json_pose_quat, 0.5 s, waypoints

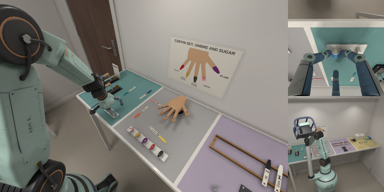R 340 195 878, 24 0 -97, 47 88 12, 52, tips 0 -21 147, 16 10 148, -53 30 146. Base. Camera 116 -322 1449, 51 55 -66, 70 -71 -6
{"arm": {"position": [0.340, 0.195, 0.878], "rotation": [0.118, 0.247, 0.961, 0.030], "gripper": 0.052, "thumb": [0.000, -0.021, 0.147], "index": [0.016, 0.010, 0.148], "middle": [-0.053, 0.030, 0.146]}, "base": [0.000, 0.000, 0.000]}

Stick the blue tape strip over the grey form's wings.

{"arm": {"position": [0.340, 0.197, 0.895], "gripper": 0.048, "thumb": [0.000, -0.019, 0.146], "index": [0.013, 0.006, 0.145]}}
